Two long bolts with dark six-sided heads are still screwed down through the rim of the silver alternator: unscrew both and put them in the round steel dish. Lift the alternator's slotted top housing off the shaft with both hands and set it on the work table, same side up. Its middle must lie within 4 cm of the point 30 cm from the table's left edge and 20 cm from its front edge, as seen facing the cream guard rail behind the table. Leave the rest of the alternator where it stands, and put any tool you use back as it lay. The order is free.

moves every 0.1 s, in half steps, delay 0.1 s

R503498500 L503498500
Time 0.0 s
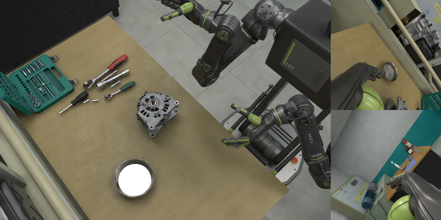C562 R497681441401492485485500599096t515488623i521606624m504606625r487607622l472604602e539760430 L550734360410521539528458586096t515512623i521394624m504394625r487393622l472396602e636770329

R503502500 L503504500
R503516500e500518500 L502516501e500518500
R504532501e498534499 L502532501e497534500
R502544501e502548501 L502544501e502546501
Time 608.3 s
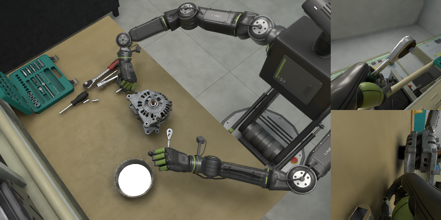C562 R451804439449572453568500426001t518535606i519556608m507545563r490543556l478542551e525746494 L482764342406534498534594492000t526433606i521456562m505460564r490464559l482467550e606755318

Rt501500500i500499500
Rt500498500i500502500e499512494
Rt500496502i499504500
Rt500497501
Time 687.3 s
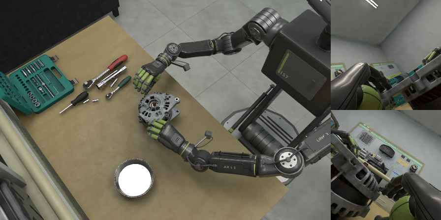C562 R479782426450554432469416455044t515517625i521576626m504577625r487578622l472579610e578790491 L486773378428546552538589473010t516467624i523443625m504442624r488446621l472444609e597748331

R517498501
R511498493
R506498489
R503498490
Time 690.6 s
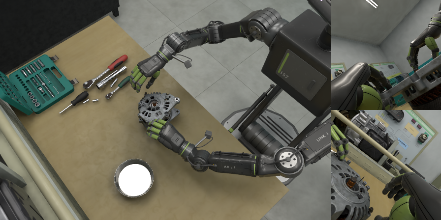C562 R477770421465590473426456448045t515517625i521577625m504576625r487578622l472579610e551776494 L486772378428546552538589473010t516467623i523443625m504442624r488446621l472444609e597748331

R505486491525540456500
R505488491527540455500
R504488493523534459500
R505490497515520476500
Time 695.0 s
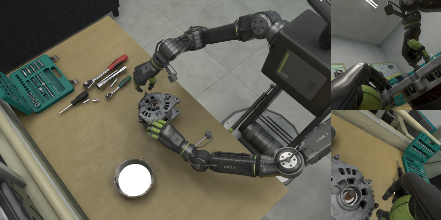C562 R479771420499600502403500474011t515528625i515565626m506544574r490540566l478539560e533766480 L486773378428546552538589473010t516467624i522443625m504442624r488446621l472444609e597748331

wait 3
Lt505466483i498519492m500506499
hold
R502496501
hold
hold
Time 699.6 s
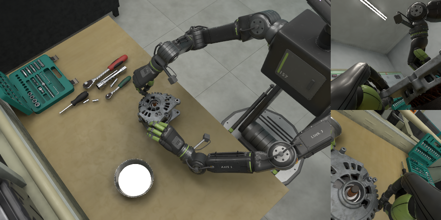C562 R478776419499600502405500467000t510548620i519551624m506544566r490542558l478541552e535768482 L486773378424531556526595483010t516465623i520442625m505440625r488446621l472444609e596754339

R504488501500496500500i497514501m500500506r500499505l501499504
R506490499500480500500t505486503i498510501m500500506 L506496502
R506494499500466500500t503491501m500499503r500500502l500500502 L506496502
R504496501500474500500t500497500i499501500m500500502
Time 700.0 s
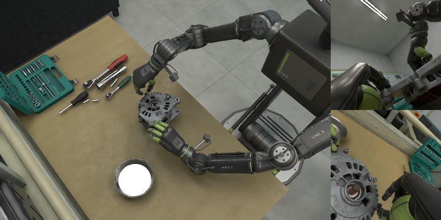C562 R479774419500600502411500455009t516529624i516564625m506543574r490541563l478540557e535766484 L486773378424531556526595483009t517466623i522442625m505441625r488446621l472444609e596754339

R504496501t499500500r500500502
Rr500500502
Rt500501500l501499501
R503496500
Lt504469484i498520491
R503498500
R504504498500498500500
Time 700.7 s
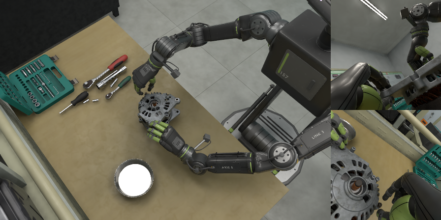C562 R479774420499600502413500451010t515529624i515564625m506543574r490541566l479539559e535766484 L486773378424531556526595483009t517466623i522442625m505441625r488446621l472444609e596754339

R504510498500496500500
R504510498
R503506500 L503496503
R503502500
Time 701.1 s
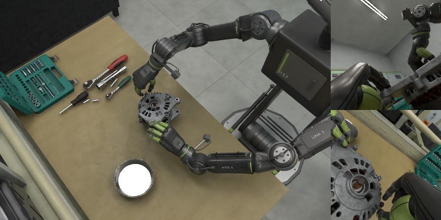C562 R479776419500600502414501450010t515529624i515564625m506543574r490541566l479539559e536767485 L486773378424531556526595483009t517465623i521442625m505441625r488446621l472444609e596754339

hold
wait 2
Rt500504500i500496500
hold
Rt500504500i500495500
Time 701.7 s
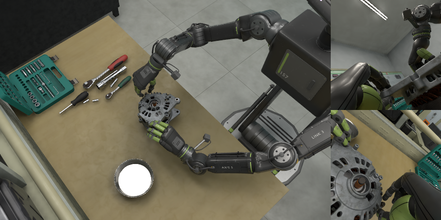C562 R479777419500600502414501450007t515531624i515562625m506543574r490541566l479539559e536767485 L486773378424531556526595483009t517465623i521442625m505441625r488446621l472444609e596754339

Rt500504500i500495500
Rt500504500 Lt504469486m500510495
Rt500504500
Rt501502499i501496499
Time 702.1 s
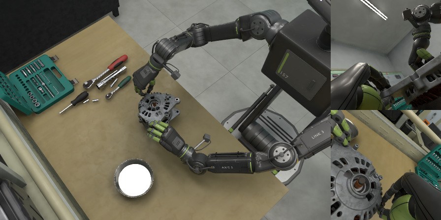C562 R479777419500600502414501450001t515534625i516558626m506543574r490541566l479539559e536767485 L486773378424531556526595483009t517466623i521442625m505441625r488446621l472444609e596754339

Rt501503498i501495498m500500497r500500497l500501498
Rt501505498i501493498l500500497
Ri501494499m500500497r500500497
Ri501495499m500500497r500500497l500500498
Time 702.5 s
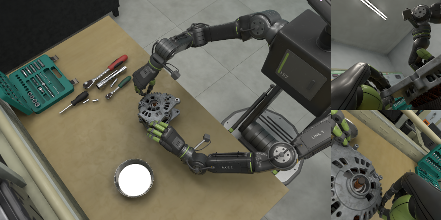C562 R479777419500600502414501450001t515535624i516557626m506543571r490541563l479539557e536767485 L486773378424531556526595483009t517466623i521442625m505441625r488446621l472444609e596754339

Rr500501498
hold
hold
R503496500500492500500
R503494500500486500500
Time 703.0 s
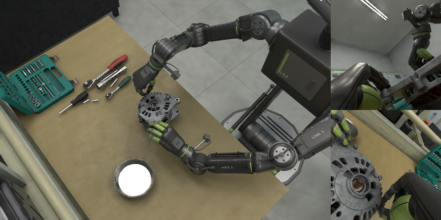C562 R479777419500600502414501449001t515535624i516557626m506544569r490541561l478540556e536767485 L486773378424531556526595483009t517466623i521442625m505441625r488446621l472444609e596754339

R503494500500484500500
R503494500500484500500
R503492500500486500500
R504492498500488500500
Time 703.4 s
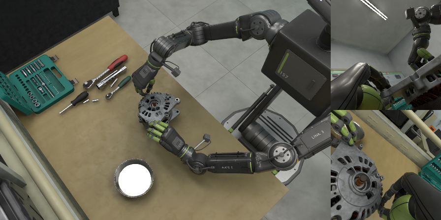C562 R479776419500600502420501439000t515535624i516557626m506544569r490541561l478540556e536766486 L486773378424531556526595483009t517466623i521442625m505441625r488446621l472444609e596754339

R503494500500492500500
R503496500
Lt503470485m499511494
hold
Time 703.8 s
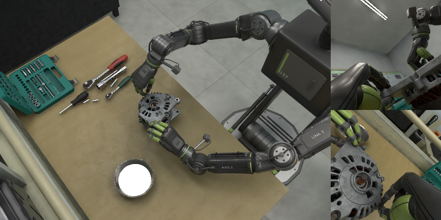C562 R479776419500600502423501436000t515536624i516556626m506544569r490541561l478540556e535765487 L486773378424531556526595483009t517466623i521442625m505441625r488446621l472444609e596754339

hold
L504496501
L506496499
L505496497
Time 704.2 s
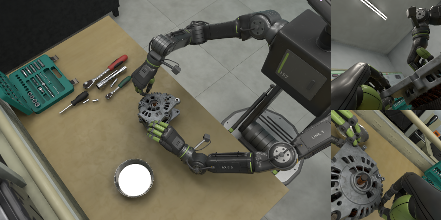C562 R479776419500600502423501436000t515536624i516556626m506544569r490541561l478540556e535765487 L486773378424531557526595483009t516466623i521442625m503441624r488446621l472444609e596754339

L507496495
hold
Rt502503500m500500499r500500499l501501499 L505496497
hold
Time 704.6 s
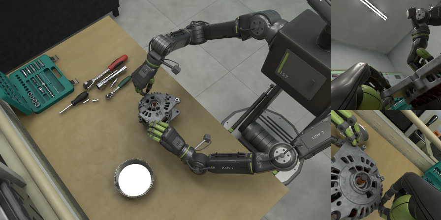C562 R479775419500600502423501436000t515536624i516556626m507544568r490541561l479540555e535765487 L486773378424531557526595483009t516466623i521442625m503441624r488446621l472444609e597754338

R504496501
R504496501500496500500
R502498501500484500500
R502498501500472500500
R502498501502464501500
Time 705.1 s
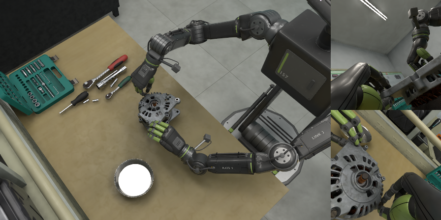C562 R479775419500600502431501428000t516536624i516556626m507544568r490541560l479540555e535764488 L487773378424531557526595483009t516466623i521442625m503441624r488446621l472444609e597754338

R500500503500466500500
R502500501500478500500t500502499
Ri500495498 Lt502470486i498519492
Rt499502499
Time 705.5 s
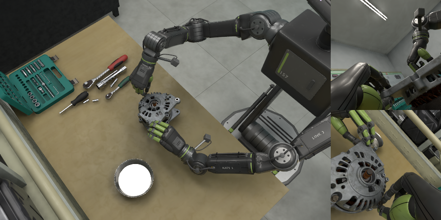C562 R479776420499600502444501417000t517537624i516556625m507544568r490541560l479540555e534763488 L487773378424531557526595483009t516466623i520442625m503441624r488446621l472444609e597754338

Rt499503499i501494498
Ri501496499
R503496500t500501500i500499500
R503492500500504500500t501498500i500501500
R503484500500524500500t501496500i500503500
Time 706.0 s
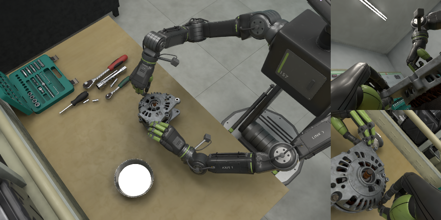C562 R479775420500600502443501418000t516537624i516557626m507544568r490541560l479540555e534763488 L487773378424531557526595483009t514466623i517442625m503441624r488446621l472444609e597754338

R504476501499544502500t500494500i499505500
R506474499499554502500i499507500m500500502r500500502l500500502
R504476498500558500500t499496501m500499503l500499503
R503478497500558500500m500500505r500500503l500498503 Lt503470486i503520491
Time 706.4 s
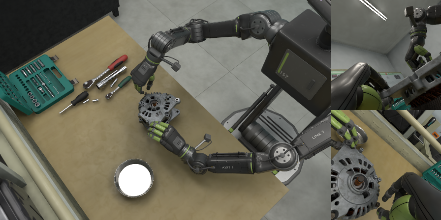C562 R479771420500600502417501444007t516531624i515563625m507543570r490541562l479540556e533763486 L487773378424531557526595483009t514466623i517442625m503441624r488446621l472444609e597754338

R503480497499554502500m500500503l500499503
R503486500500534503500m500500502r500500502
Rm500500501r500500502 Li495517492
hold
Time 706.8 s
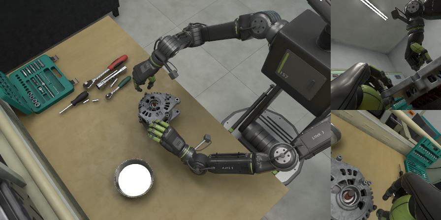C562 R479769420499600502405500468009t515529625i515565626m507543573r490541565l478539559e532763482 L487773378424531557526595483009t517466623i526443625m503442624r488446621l472444609e597754338

R503498500r500499501 L504498498500500500500
Rr500499501
hold
Li496518492
hold
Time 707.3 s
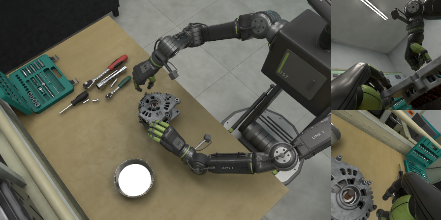C562 R479769420499600502405500467009t515529625i515565626m507543573r490540566l479539559e532763482 L487773378424531557526595484009t516466623i523443625m503442624r488446621l472444609e597754338

hold
R504498498
hold
hold
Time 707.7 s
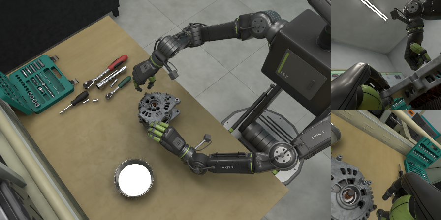C562 R479769420499600502406500467009t515529625i515565626m507543573r490540566l479539559e532764482 L487773378424531557526595483009t515466623i519442625m503442624r488446621l472444609e597754338

hold
Rt500499500i500502500
Rt499490502i499512502
Rt499476502i499526502
Rt500466499i500534498
Rt501469496i501528496 Lt502470486i501519492
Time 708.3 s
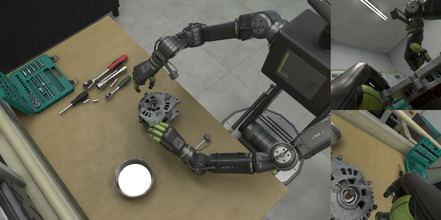C562 R479769420499600502406500467035t514513627i514584628m507543574r490540566l479539559e532764482 L487773378424531557526595483009t515466623i519442625m503442624r488446621l472444609e597754338

Rm500500501
Rt500491498
hold
hold
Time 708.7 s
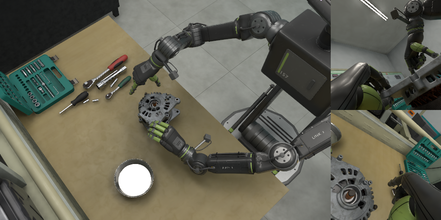C562 R479769419499600502406500467072t515488623i515606624m507543574r490540566l479539559e532764482 L487773378424531557526595483009t515466623i521442625m503442624r488446621l472444609e597754338

Rt500516501i500488502
Rt500512502
Rt500512500i500487500
Rt500508495i499489491
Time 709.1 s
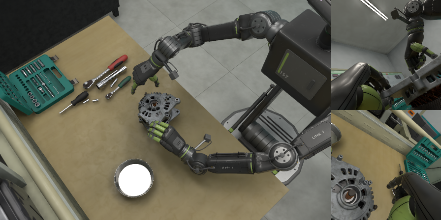C562 R479769420499600502406500467054t515500625i515594626m507543574r490540566l479539559e532764482 L487773378424531557526595484009t515466623i521442625m503442624r488446621l472444609e597754338

Rt500510488i500488486
Rt501512483i501489484
Rt501510487i502490490
Rt501513493i501490496
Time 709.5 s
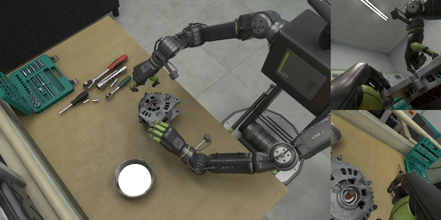C562 R479769420499600502406500467032t516514611i516578610m507543574r490540566l479539559e532764482 L487773378424531557526595484009t515466623i521442625m503442624r488446621l472444609e597754338

Rt501510497i501490499
Rt501509499i500498500
Rt500500499i500499499m500500498r500500499l500500499
Rt500498500i501496500m499500500r499500500l501500500
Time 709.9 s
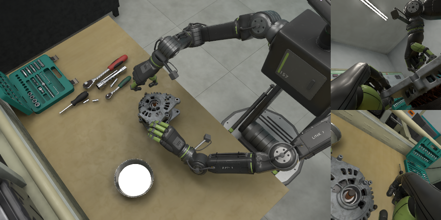C562 R479769420499600502406500467015t517526606i517569608m507543574r490540566l479539559e532764482 L487773378424531557526595484009t515466623i521442625m503442624r488446621l472444609e597754338

Rt500500501r499500500
Rt500503500m500500501r500500501l500500501
Rt501504500i500498500
Rt501504499
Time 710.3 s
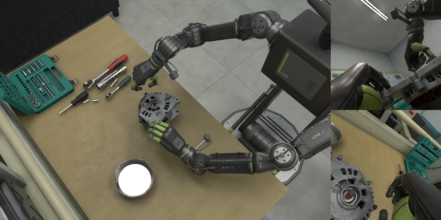C562 R479769420499600502406500467013t517526607i518565608m506543574r490540566l479539560e532764482 L487773378424531557526595484009t515466623i521442625m503442624r488446621l472444609e597754338

Rt500501499i500498499r500500499l501500499
Rt499502499i500497499m500500497r500500497l501500497
Rt500499500i500499500m500501500r500500499l501500500
Rt500502500i500498500m500500498r500500499l500500499
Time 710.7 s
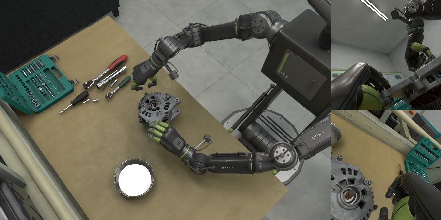C562 R479769420499600502406500467009t517529606i518562607m506544573r490540565l479539558e532764482 L487773378424531557526595484009t515466623i521442625m503442624r488446621l472444609e597754338

Rt501501501i500502501m500500502r500500502l500500502 Lt500470486i499519491m502510496
Rt500501501r500500501l500500501
hold
hold
R503502500
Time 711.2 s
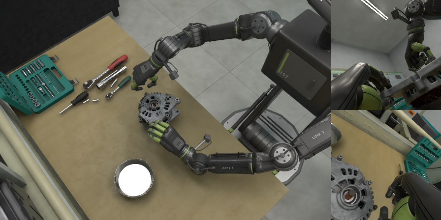C562 R479769419499600502406500467009t518530607i518564608m506543574r490540566l479539559e532764482 L487773378424531557526595484009t516466623i524443625m505442624r488446621l472444609e597754338

R503508500
R503512500
R503512500
R503510500
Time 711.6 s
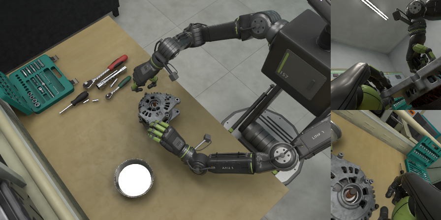C562 R479772420499600502406500467009t518530607i518564608m506543574r490540566l479539559e533765483 L487773378424531557526595484009t516466623i524443625m505442624r488446621l472444609e597754338

R503510500
R503512500
R502512501
R502510501
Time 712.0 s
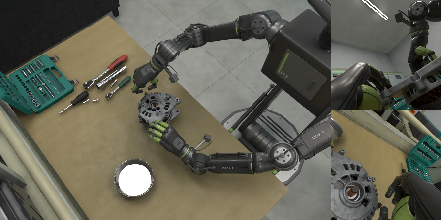C562 R479775420499600502406500467009t518530607i518564608m506543574r490540566l479539559e534766483 L487773378424531557526595484009t516466623i524443625m505442624r488446621l472444609e597754338

R503510500
R503512500
R503510500 Lt501470486
R503504500
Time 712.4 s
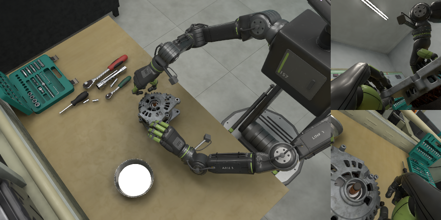C562 R479778420499600502406500467009t518530607i518564608m506543574r490540566l479539559e535767484 L487773378424531557526595484009t516466623i524443625m505442624r488446621l472444609e597754338

hold
R503498500
hold
R503498500500498500500t500501500i500499500
R503502500501482498500t500503499i500497499m500500498r500500499l500500499
R503508500501470498500t500501500i500499500m499500500r500501500l500500501
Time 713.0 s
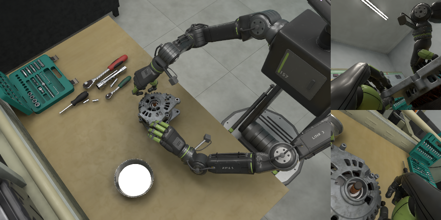C562 R479778420499600502406500465008t518530607i518564608m506543574r490540566l479539559e536767485 L487773377424531557526595484009t517466623i524443625m505442624r488446621l472444609e597754338

R503508500500476500500t500502499i500498499m500500499r500500499l500500499
R503506500t500499500i500500501m500500501r500500501l500500501
R503504500t500501499i500498499m500500499r500500499l500500499
R501502498t500500501i500500501m500500501r500500501l500500501
